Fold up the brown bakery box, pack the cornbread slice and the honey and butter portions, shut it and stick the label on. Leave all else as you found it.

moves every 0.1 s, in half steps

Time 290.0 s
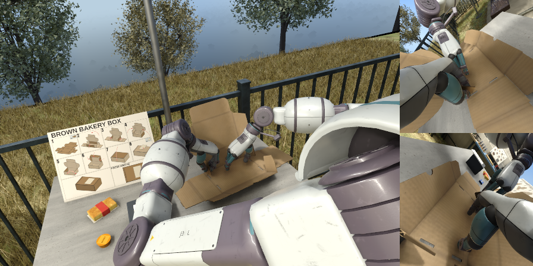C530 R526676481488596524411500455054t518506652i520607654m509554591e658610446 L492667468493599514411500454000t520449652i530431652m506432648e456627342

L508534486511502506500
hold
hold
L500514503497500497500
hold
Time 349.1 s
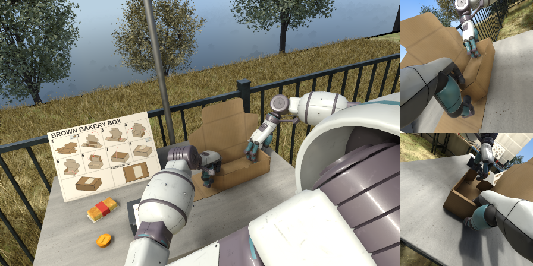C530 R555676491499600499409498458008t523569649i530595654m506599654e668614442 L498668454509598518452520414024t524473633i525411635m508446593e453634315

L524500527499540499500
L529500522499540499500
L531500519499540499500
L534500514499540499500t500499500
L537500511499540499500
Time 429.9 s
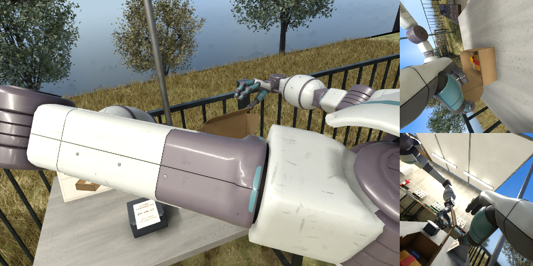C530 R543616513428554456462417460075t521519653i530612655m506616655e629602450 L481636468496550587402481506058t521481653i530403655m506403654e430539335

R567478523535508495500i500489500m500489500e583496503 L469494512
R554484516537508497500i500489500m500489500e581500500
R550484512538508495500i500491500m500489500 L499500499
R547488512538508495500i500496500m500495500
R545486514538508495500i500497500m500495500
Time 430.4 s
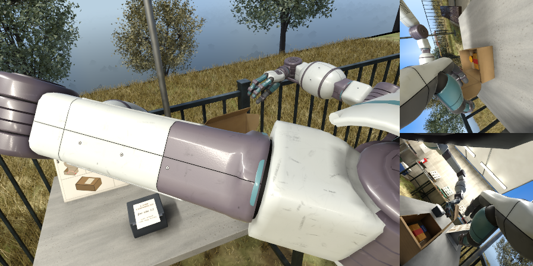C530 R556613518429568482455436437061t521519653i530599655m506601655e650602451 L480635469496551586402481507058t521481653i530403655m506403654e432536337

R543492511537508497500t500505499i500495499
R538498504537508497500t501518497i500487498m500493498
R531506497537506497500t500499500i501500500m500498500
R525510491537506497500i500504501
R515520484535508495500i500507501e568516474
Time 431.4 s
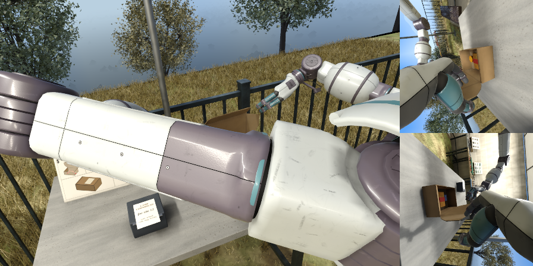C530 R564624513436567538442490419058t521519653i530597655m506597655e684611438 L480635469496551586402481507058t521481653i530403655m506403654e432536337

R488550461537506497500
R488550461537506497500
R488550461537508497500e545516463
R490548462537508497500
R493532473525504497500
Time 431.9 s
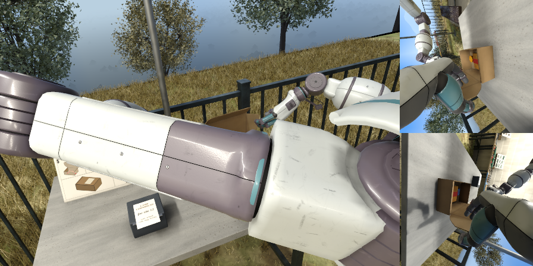C530 R561635504441552562437518425059t521519653i530597655m506597655e695616429 L480635469496551586402481506058t521481653i530403655m506403654e432536337

hold
R500502500 L499500501
R500504500500500500500
R500502500
hold
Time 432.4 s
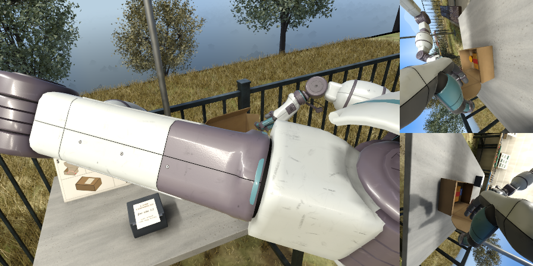C530 R561636504441551563437520425059t521519653i530597655m506597655e697617427 L479636469496551586402481506058t521481653i530403655m506403654e432536337

hold
hold
R486500514497500500500 L499500516499500499500
R472500526496502499500 L499500530497500500500
R462500524496502499500 L500500540497502500500
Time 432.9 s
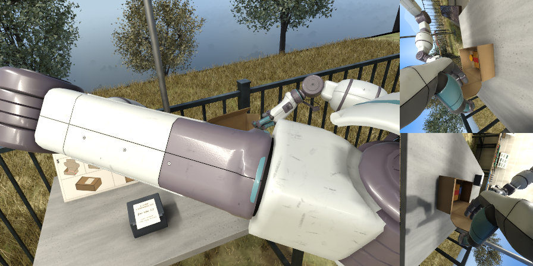C530 R558636507442552562436519425059t521519653i530597655m506597655e693617429 L479635472496552585402481507058t521481653i530403655m506403654e433535339

R461500515 L503500540496502499500e512504531
R459500502499500499500 L512498531e507514524
R459498493 L524498521
R473496493 L531498517
R491502494500504500500 L531502517500498500500
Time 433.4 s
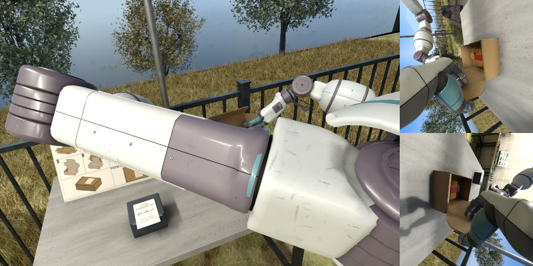C530 R549636507443554562436519425059t521518653i530597655m506597655e685618433 L484636479497554584402482508058t521481653i530403655m506403654e435537347

R500502494501516501500 L524500510503484500500
R498502487501528504500 L521500498506472500500
R494502480501536504500t500502500 L517502488506464500500
R494500477501538504500t500503500 L515500487504462499500
R493500482501538504500 L515500490503462497500t500496500
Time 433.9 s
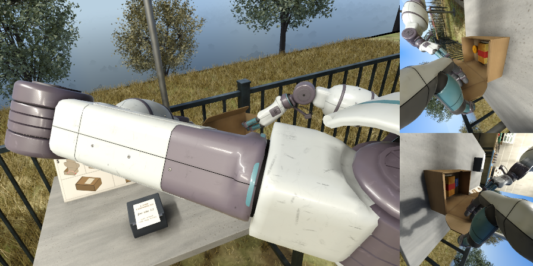C530 R549636505457552574420518442062t521516653i530597655m506598655e688621430 L487635479478551583403483485061t521484653i530403655m506402654e434541344

R493502482500538503500t501505500 L517502491501462499500t500496500e489548486
R491502483500538503500t501505500 L518500493501462499500t500496500m499500501e491550492
R488502480497538503500t501505500 L518502490500460497500t500496500e499546504
R488500480497538503500t501505500 L520500491500460497500t500496500
R487500482496540501500 L521500496499462496500
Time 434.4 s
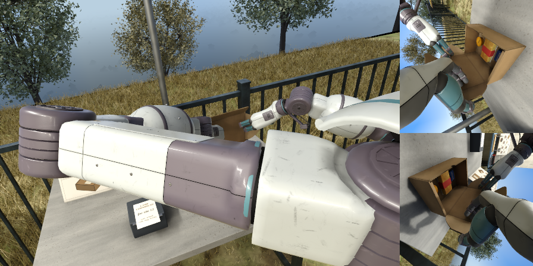C530 R548637500484552584405515473059t521518653i530597655m506597655e681631424 L491636476451553569414485451058t521481653i530403655m505403655e433551344

R486500483493540501500 L521500498499462496500t501497500
R483498483493536501500 L521498498497466494500m500499500
R490498485490512504500t502503500 L517498494497490492500
R497496486489486506500 L511496491496514487500
R504494490487470507500 L506496489496530484500
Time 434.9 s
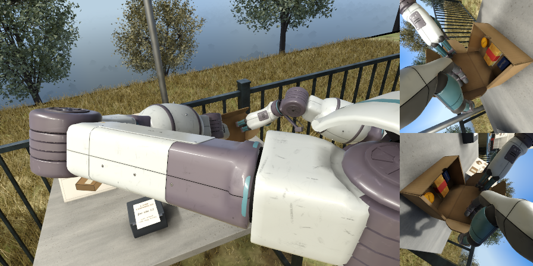C530 R546636497491559580402510482058t522519653i530597655m506597655e673637422 L495636475449559563418490444057t521480654i530403655m505402655e434554348

R504496490486466509500 L506494491496534484500t501499499e490464473
R503498491486464509500 L504496493496536484500e494454480
R501498493486464509500 L504496496497536483500e500446489
R503494494486464509500t500502500 L503496494497534483500
R503496494486464509500 L503496494496534484500
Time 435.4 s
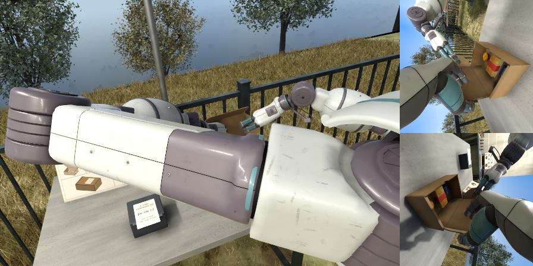C530 R546635494464566566412500452058t522519654i530597655m506597655e683628426 L497635473479565573404501471059t522482653i530403655m505402655e433543343

R503498494485464510500t499502499 L503498494494534483500
R501496496486468509500t499502499 L503496497496532484500
R499498499492478506500 L501498499496522490500t499498501
hold
R496500499499498501500
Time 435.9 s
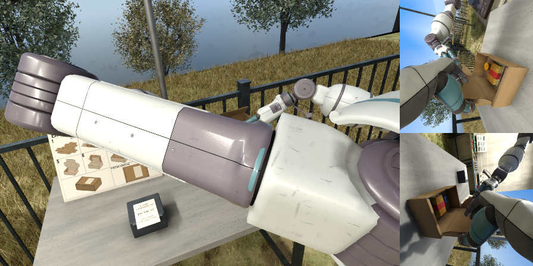C530 R546635492450568553423492437059t522519653i530597655m506597655e685625428 L499634473498568573401509490060t522482653i530403655m505402655e437533347

Lt499497500
Lt500496500
Rt499502500
R500500500t500501500i500498500m500498500 Lt500498500i500502500m500502500
Rt500500501i500495500m500495500 Lt500500499i500505500m500506500
Rm500495500
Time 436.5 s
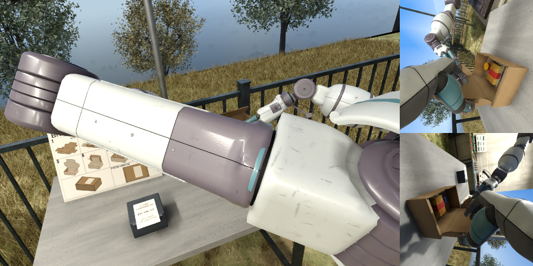C530 R546635492450568553423492437058t521518653i530596655m506597655e684625428 L499634473498568573401508490058t521482654i530404655m505403655e437532348

Ri500495500m500495500 Li500505500m500506500
Rt500501500i500495500m500495500 Lt500499500i500505500m500506500
Ri500495500m500495500 Li500505500m500506500
Ri500495500m500495500 Li500505500m500506500
Ri500495500m500495500 Li500505500m500506500
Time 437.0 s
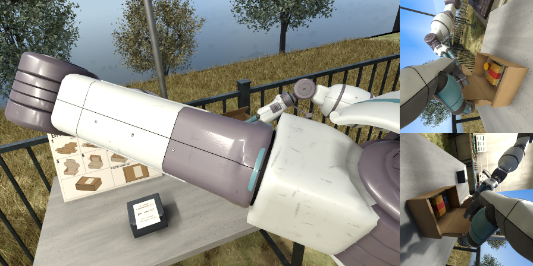C530 R546635492450568553423492437052t521516654i530588655m506588655e684625428 L499634473498568573401508490051t521484653i530412655m505414655e437532348

Ri500495500m500495500 Li500505500m500506500
Ri500495500m500495500 Li500505500m500506500
Ri500495500m500495500 Li500506500m500506500
Ri500495500m500495500 Li500506500m500506500
Ri500495500m500495500 Li500506500m500506500
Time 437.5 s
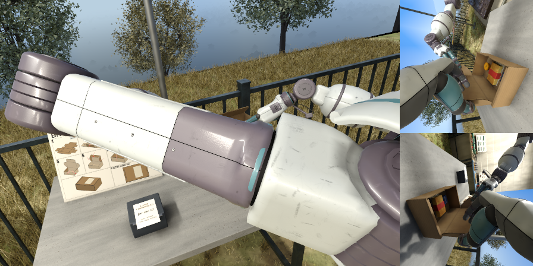C530 R546635492450568553423492437044t521516654i530580655m506580655e684625428 L499634473498568573401508490042t521484653i529421655m505423655e437532348

Ri500495500m500495500 Li500506500m500506500
Ri500494500m500495500 Li500506500m500506500
Ri500494500m500495500 Li500506500m500506500
Ri500494500m500495500 Li500506500m500506500
Ri500494500m500495500 Li500506500m500505499
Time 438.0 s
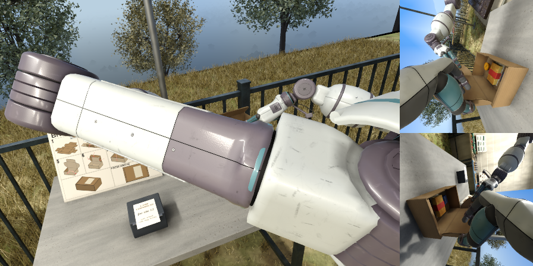C530 R546635492450568553423492437036t521516654i530572655m506572655e684625428 L499634473498568573401508490033t521484653i529430655m505432655e437532348

Ri500494500m500494500 Li500506499
Ri500494500m500494500 Lt500490500i500502499
Rt500508499i500498499m500500499 Lt501485499i500503498m501502499
Rt501513499i500497498m500500499 Lt501480498i500505497m501503498
Rt501517498i500495497m500499498 Li500506497
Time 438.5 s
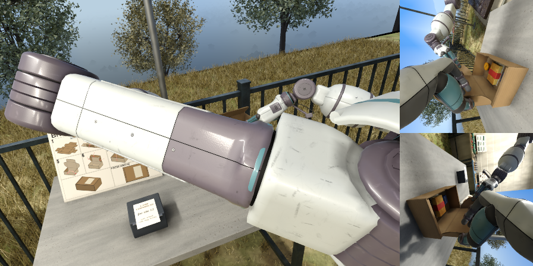C530 R546635492450568553423492437026t521520653i530564654m506567654e685625428 L499634473498568573401508489017t522474653i529436653m506437653e437532348

Rt501518497i500494497m500497498 Lt500485497i500508498m500506498
Rt501513498 Lt500490498m500505499
Rt500512498i500494499m500495499 Lt500492499i500505500m500505500
Rm500496500 Lt500492499i500505500
Rt500508499i500495500m500496500 Lt500491498i500505499m500502500
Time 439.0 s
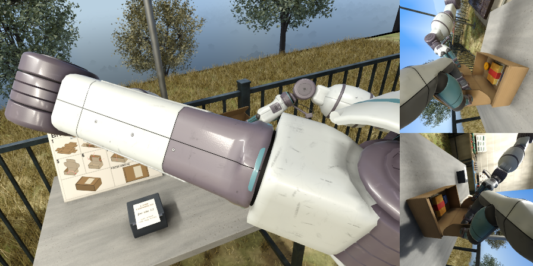C530 R546635492450568553423492437003t523536651i530557652m506562652e684625428 L499634473498568573401508490001t523464652i530443652m506443652e437532348

Rt500508499i499495499m500496500 Lt500490498i499506498
Rt500509499m500496500 Lt500489498
Rt500510498i499495498m500496500
Rt500511498
Rt500512498 Lt500489497i500506497
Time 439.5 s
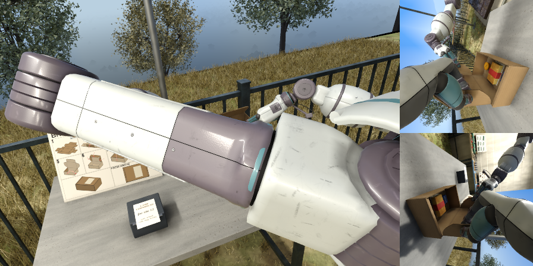C530 R546635492450568553423492437000t523537652i529556653m506557653e684625428 L499634473498569573401508489000t523463652i529443653m506444652e437532348

hold
Rt500512497
Li500507497
R497500500i500494497 L503500500
R486498500499500499500 L509498503
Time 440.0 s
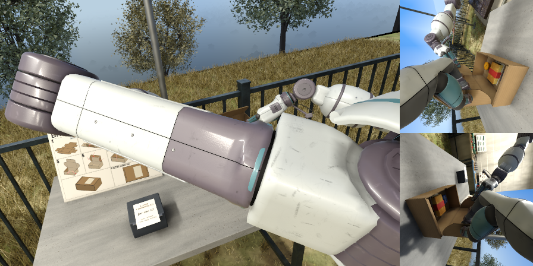C530 R545635492450568553423492437000t523538653i529557653m506558653e684625428 L499634473498568573401508489000t523463652i529443653m506444652e437533348

R475496497 L516500504500498500500
R480502489501498501500 L518506493506500500500
R496512479506496506500 L517516480510504501500
R508518472509494508500 L512522470514506503500
R511520472513494510500t498510497i500490496 L511524472516506501500
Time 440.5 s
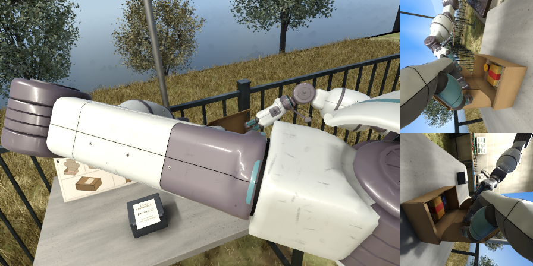C530 R543637489447566554424492436000t524538652i529559654m506557652e684627427 L502636470498564577401508491000t523463652i530442653m506444652e433540343

R511524472513494510500 L511528474514506500500
R510528473513494510500 L511530474514508500500
R510530476510492510500 L511532477516508501500
R511532477510492510500 L510534479514508503500
R507532479511492508500e522518471 L508534480513506501500
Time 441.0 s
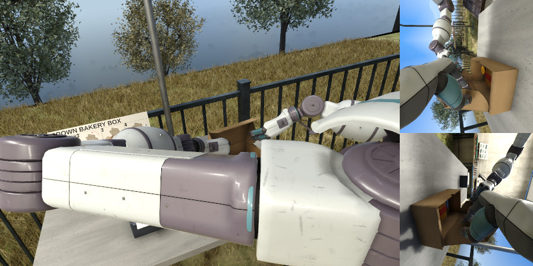C530 R546643483439554558428493431000t522537652i531559654m506556652e691632418 L504642464501553585400506497000t520463652i530441653m506444652e429558333

R505536480513492510500e519518471 L507536482513506501500t503489498i499510496
R505538480511492508500e517522469 L508538483514508500500
R505538483511492508500t502511498e511524466 L505538486516508501500
R503540486511494508500 L506540489514508503500t506488498
R503538489511494508500 L506536491511506503500
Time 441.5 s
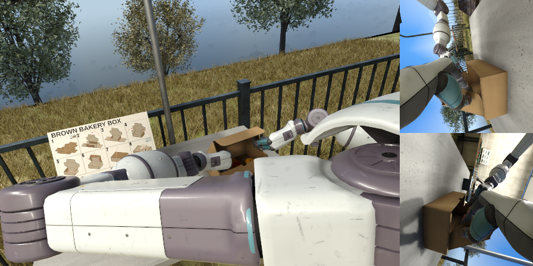C530 R548651479432542561432496427001t520537652i531559654m506556652e696637410 L505650460503542591400504502001t518465652i529442653m506444652e428574324

R500528492 L506526494507504501500
hold
Rt505512498 Lt508487497i500509496
hold
Rt504509498i499492497
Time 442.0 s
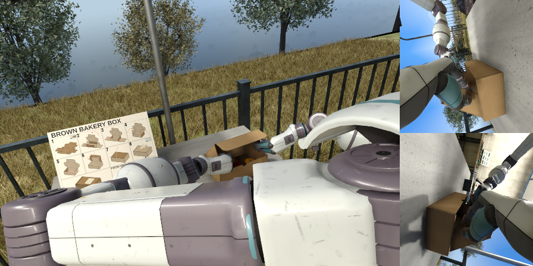C530 R548652478431539561433496426001t520537653i531560654m506556652e696639407 L506652460503539592400503502001t519464652i530442653m506444652e428580322

Rt501503499i499497499
Rt499500500i499500500
Rt500500499i500501500m500501500 Lt508487497i499510496
Rt501500500i501501500m500502500
Rt501500500i501504501
Rt501499500i501508502m500504501
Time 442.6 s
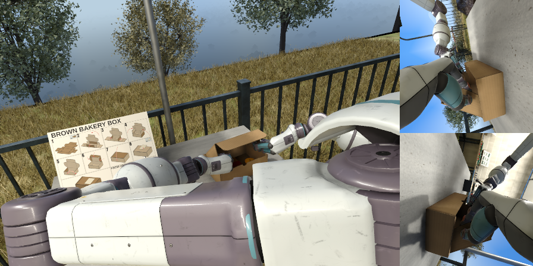C530 R548653478431540560433496426006t519532653i531559654m506558652e696639407 L506652460503539592400503502001t520465652i529442653m506444652e428579322

Rt502497500i501513500m500510501
Rt503496500i500519500m500515501
Rt503496500i499515500m500515501
Ri499509500m500511501
Rt502500500m500506501 Lt509487497i500509496
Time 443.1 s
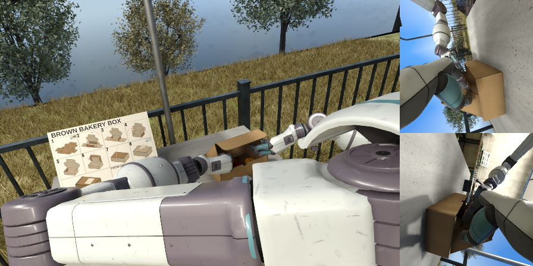C530 R548653478431540560433496426030t521527653i530578655m506575654e696639407 L506652460503539592400503502001t520465652i529443653m506444652e428579322

hold
Rt501502500
Rt501503500m500501500
hold
R500500500t500504500
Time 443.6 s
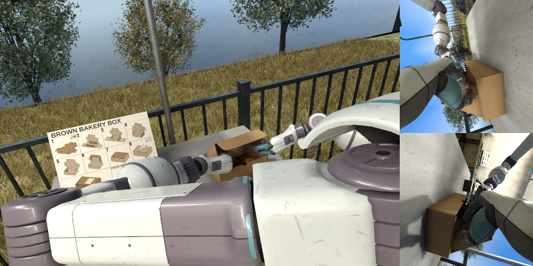C530 R548653478431540560433496426031t522527653i530578654m506578654e696639407 L506652460503539592400503502002t521466653i530443653m506444652e428580322

R508496494
R517492486
R536482474t500503500
R555474470t499502500
R569476475t499501500 Lt508485497
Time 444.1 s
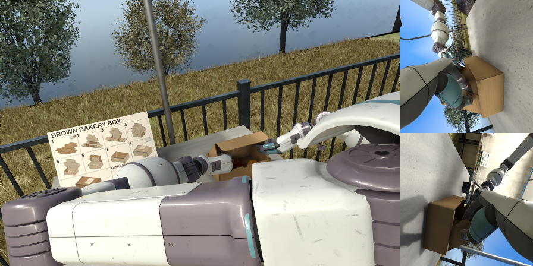C530 R555650473431540560433496426027t522531653i530578654m506578654e704636404 L506652460503539592400503502000t522466653i530445652m506444652e428579323

R573480485
R578484495e565462471
R579484505499500499500t500501500i499491498m500496499e562458477 Lt503491498m500502499
R561478515490502493500t500502500i499484497m500491497e544450504 Lt495494498i499510496
R538470524479504485500t500503500i499476495m500485495
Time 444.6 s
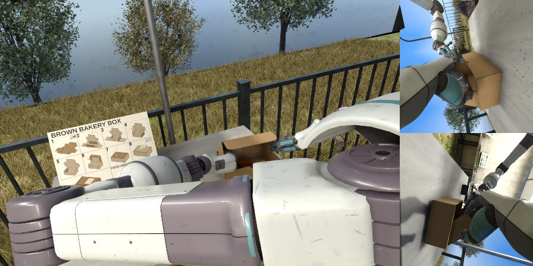C530 R570646471432542560432495427043t522532653i530598657m505592658e717628400 L510651460506539592400504505000t527453651i530433656m505435657e428580324

R529464531471504481500i500471494m501480494
R526466531469504481500t499503500i500467493m501477493
R529464531469504481500t499503500i500464491m502474491
R530460532469504481500t500503500i499461490m502472490
R533460535469506481500t500503500i499459488m502470488
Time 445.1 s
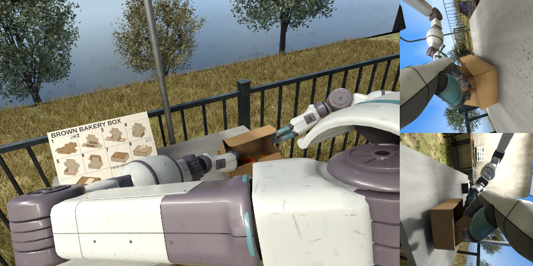C530 R571640477444566550427489433038t521536653i531595657m506593658e714618413 L511650460507539592400505505005t523452650i530424658m504429659e429580325

R530462535471506481500i498457486m501467487 L460516495497496503500
R524470524481504487500i499479492m500475489
R501492504490500496500i500513506m499507504 Lt501496499i500496502
Ri501522509m499515507 Lt503495499i500501500m501505497
Ri500520507m500514507
